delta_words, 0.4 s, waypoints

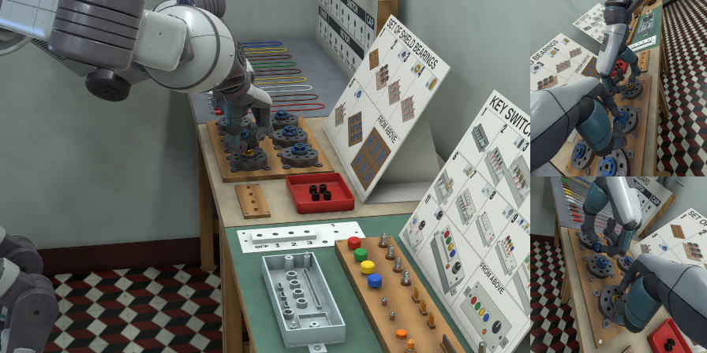R -37 674 1695, 0 100 0, 58 0 81, 7, tips 24 39 133, 26 78 135, 9 54 93. L -75 645 1820, 0 100 0, -70 0 71, 6, tips 24 -38 134, 27 -73 136, 9 -55 83. Base. Camera 707, 0 40 92, 100 1 0

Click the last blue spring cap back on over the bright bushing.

R left 5 up 40 near 49 tipaway 0 open 19t500487501i499512500m500500500 L right 3 near 10 close 6t501496498i500503499m500500499 B500500500
